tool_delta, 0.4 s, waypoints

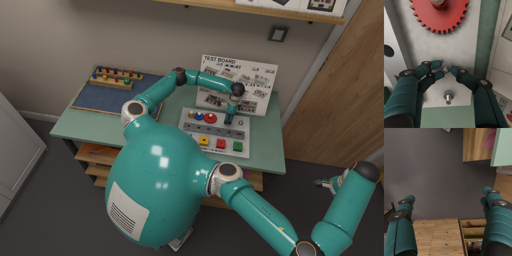R 531 811 288, 0 100 0, 17 0 98, 126, tips 0 -75 146, 12 74 147, -12 74 147. L 260 993 812, -1 100 1, 28 0 96, 13, tips 0 13 145, 12 -20 146, -12 -14 146. Base. Camera 1824, 4 80 60, 100 -5 0

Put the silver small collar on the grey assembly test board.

R500500500i500500500m500500500 L500500501500500500497t500499500i500501500m500501500 B500500500
